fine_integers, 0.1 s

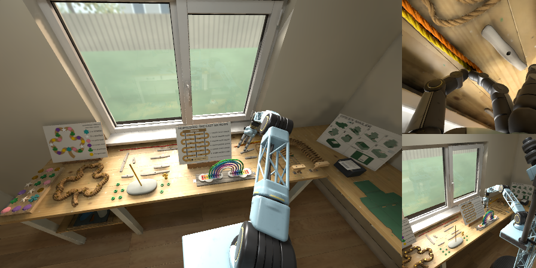R 853 -396 29, 4 16 -99, -73 67 8, 0, tips 0 -13 176, 30 125 157, 0 8 176, -30 125 157. Base. Camera 23 188 905, 75 -14 -64, -19 -98 0
85268,-39628,2921,-12129,27808,1930,0,0,-1291,17598,3034,12457,15703,0,803,17562,-3034,12504,15672,0,0,0

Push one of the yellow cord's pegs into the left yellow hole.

85238,-39675,2501,-12127,27813,1919,0,0,-1239,17595,3034,12401,15729,0,652,17538,-3034,12461,15696,7,0,0
